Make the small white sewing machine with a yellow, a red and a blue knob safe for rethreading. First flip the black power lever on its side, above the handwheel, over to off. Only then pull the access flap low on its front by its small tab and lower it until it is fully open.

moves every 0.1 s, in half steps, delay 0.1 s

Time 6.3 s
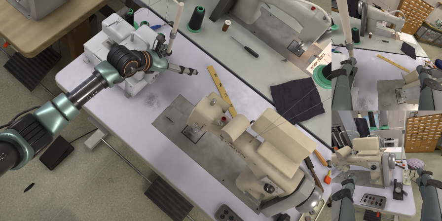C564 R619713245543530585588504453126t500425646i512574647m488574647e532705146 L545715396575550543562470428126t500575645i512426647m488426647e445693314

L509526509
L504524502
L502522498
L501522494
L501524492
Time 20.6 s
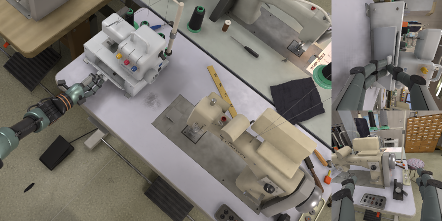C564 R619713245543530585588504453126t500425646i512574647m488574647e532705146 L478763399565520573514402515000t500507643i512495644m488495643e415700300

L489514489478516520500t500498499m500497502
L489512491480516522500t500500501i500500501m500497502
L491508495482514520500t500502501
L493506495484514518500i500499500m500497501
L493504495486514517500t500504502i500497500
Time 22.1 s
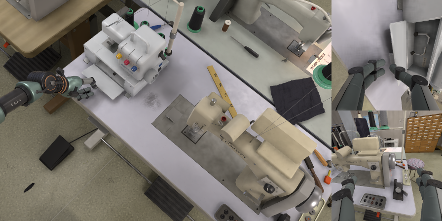C564 R619713246543530585588504453126t500425646i512574647m488574647e532705146 L472771392556575535563434541009t500514646i512489646m488489646e406690309

hold
L498496496
L491488489
L484478481502500496500t500506500i500494500m500494500
L480464476505500493500t500514500i500486500m500485500
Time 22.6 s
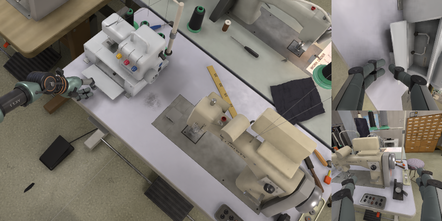C564 R619713246543530585588504453126t500425646i512574647m488574647e532705146 L471771391555576535564435541007t500513646i512489646m488489646e404690309

L475452472507500491500t500521500i500478500m500478500
L477444472507500487500t500525500i500474500m500474500
L482446476507500487500t500522500i500477500m500478500
L488456483505502489500
L495470488503502494500
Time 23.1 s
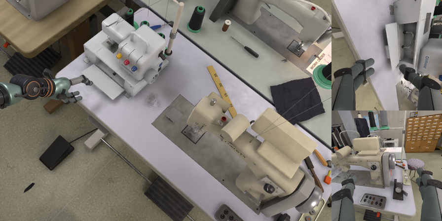C564 R619713245543530585588504453126t500425646i512574647m488574647e532705146 L465759385561569539557427537061t500540646i512462647m488462647e387677309

hold
L500496498502500498500i500499500
hold
hold
hold
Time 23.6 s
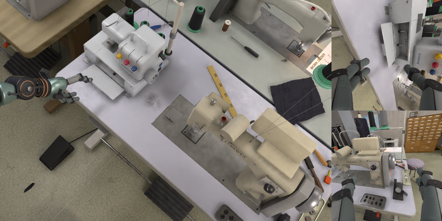C564 R619713246543530585588504453126t500425646i512574647m488574647e532705146 L465755384564566540555425535075t500547646i512455647m488455647e384673310

hold
hold
hold
hold
hold
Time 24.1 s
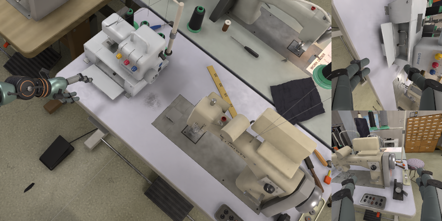C564 R619713246543530585588504453126t500425646i512574647m488574647e532705146 L465755384564566540555425535075t500547646i512455647m488455647e384673310

hold
hold
hold
hold
hold
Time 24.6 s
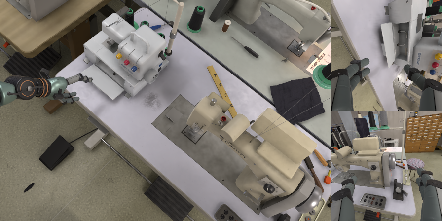C564 R619713246543530585588504453126t500425646i512574647m488574647e532705146 L465755384564566540555425535075t500547646i512455647m488455647e384673310

done
